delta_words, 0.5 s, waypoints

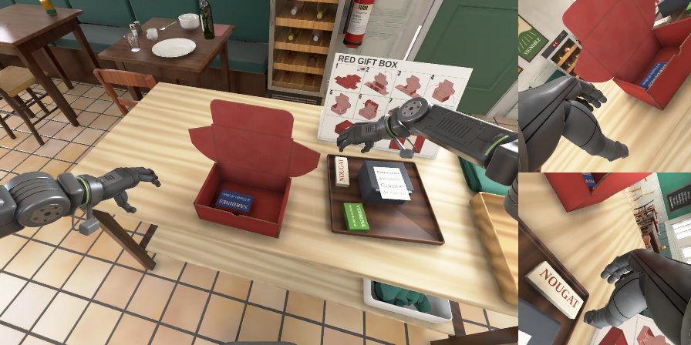R 284 520 521, 5 94 33, -99 0 17, 52, tips 13 7 105, 18 71 105, 3 72 105, -10 72 102, -23 74 92. L -272 477 322, 13 97 20, -55 24 -80, 66, tips 13 0 104, 17 -78 105, 4 -79 105, -10 -79 102, -23 -80 90. Base. Head 0 50. Camera 1418, 0 77 64, 100 0 0

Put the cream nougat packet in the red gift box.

R right 2 down 99 away 1 tipaway 0 close 1t500500500i500500500m500500500r500500500l500500500 L right 0 open 1t500499500m500500500r500500500l500501500 B500500500
